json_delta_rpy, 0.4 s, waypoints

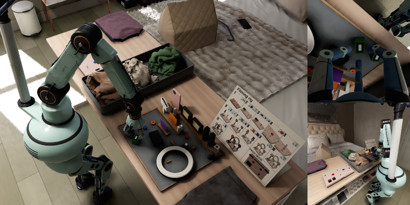R 141 -371 881, 0 0 -100, 26 97 0, 42, tips 0 -29 147, 25 15 147, -25 15 147. Base. Camera -498 -999 2098, 53 42 -74, 62 -78 -1

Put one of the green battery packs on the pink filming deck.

{"arm": {"position": {"x": -0.8, "y": 3.6, "z": -32.8}, "rotation": {"roll": 0.4, "pitch": 0.3, "yaw": 0.0}, "thumb": {"thumb_x": 0.0, "thumb_y": -0.1, "thumb_z": 0.0}, "index": {"index_x": 0.1, "index_y": 0.5, "index_z": 0.1}, "middle": {"middle_x": -0.1, "middle_y": 0.5, "middle_z": 0.1}}}
